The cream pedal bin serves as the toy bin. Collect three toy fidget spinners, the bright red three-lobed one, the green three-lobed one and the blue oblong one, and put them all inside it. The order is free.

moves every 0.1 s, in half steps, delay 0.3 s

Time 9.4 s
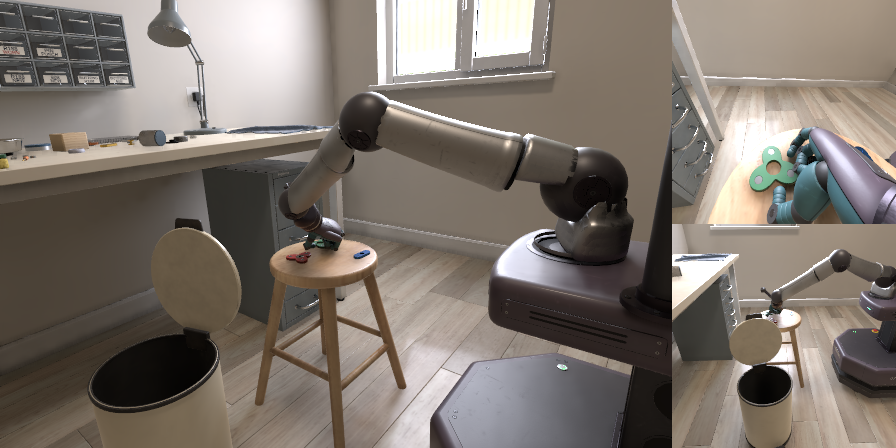C516 R485598526479586546591500542027t516517606i516576607m506544575r490540566l479539560e513507427

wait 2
Rt500502500i500497500
R503500500t500505500i500495500
Rt501505500
R503502500i501495500
Ri500495500
Rt500501500
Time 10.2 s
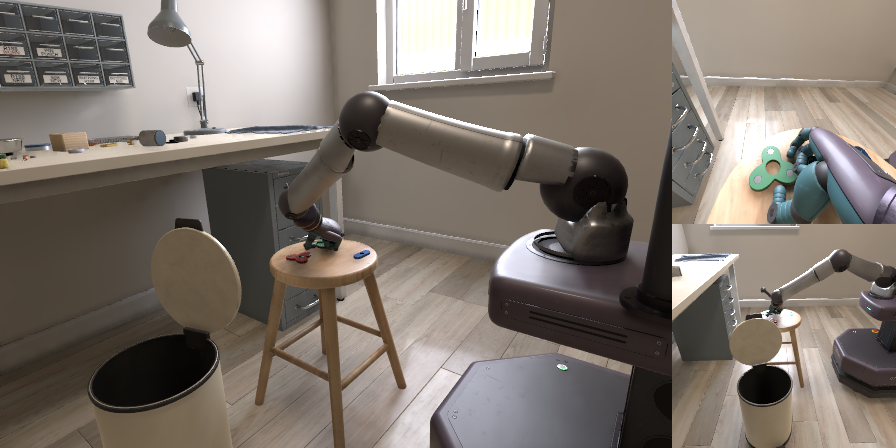C516 R485598526479586546591500542024t516519606i516574607m506544575r490540566l479539560e513506427

Rt499497500i500496500
Ri501495500
hold
Ri501495500
Rt499501500i500499500
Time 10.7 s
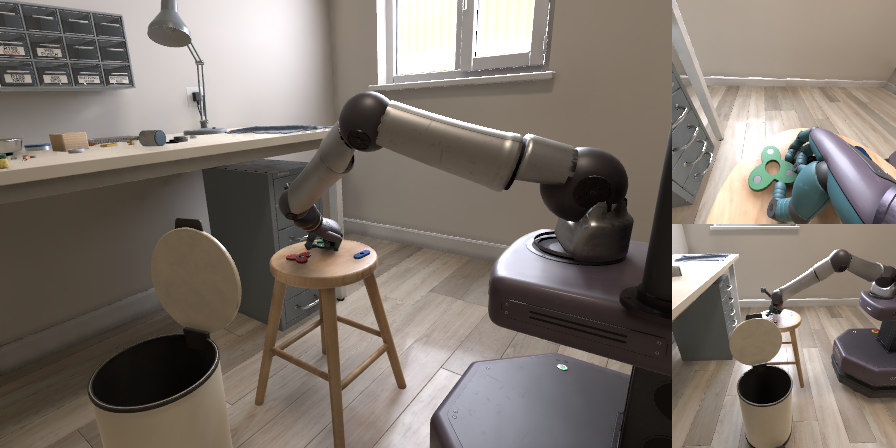C516 R485598526479586546591500542018t517522606i517567607m506544575r490540566l479539560e513507427

Rt499505499i500497498m500500498r500501498l500500498
Rt500508499i501495497m500500497r500500497
Rt500508498i501493496m500500497r500500497l501500497
Rt500508498i502490496m500500497r500500497
R501500501m500500497r500500497l501501497
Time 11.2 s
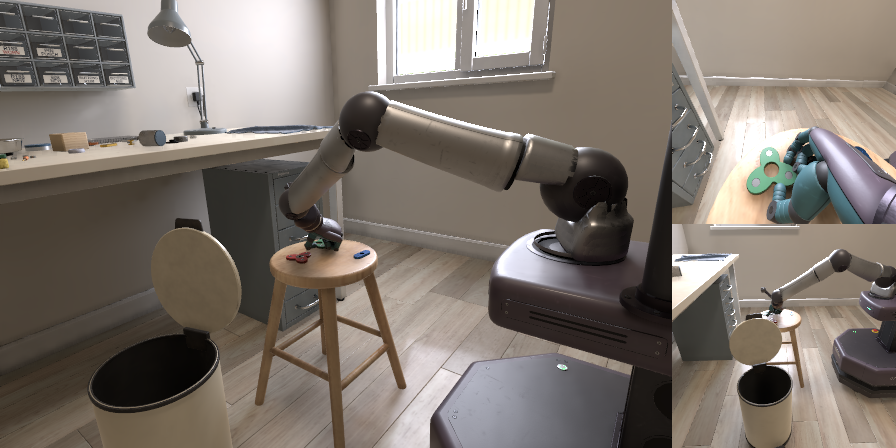C516 R486598526479586546591500542017t517521606i518564608m506544574r490540566l479539559e513507427

Rm500500497r500500497
Rm500500497r500500497l500500498
Rm500500497r500501497l500500498
hold
Rm500500497r500501497l500501498
